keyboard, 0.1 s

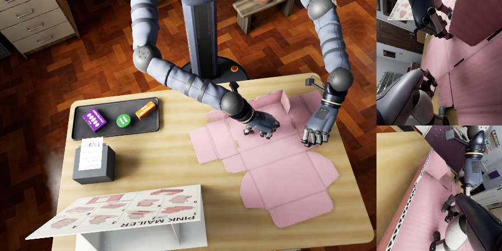R 163 944 426, 2 98 -18, 100 -1 4, 30, tips 15 16 107, 16 77 108, 6 44 74, -10 40 66, -21 39 59. L 349 941 384, 22 87 -43, 79 10 60, 31, tips 15 -15 108, 16 -77 108, 6 -43 74, -10 -40 66, -21 -39 59. Camera 943, -9 89 44, 99 10 0

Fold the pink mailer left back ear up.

L> r5 k2 j2 x2
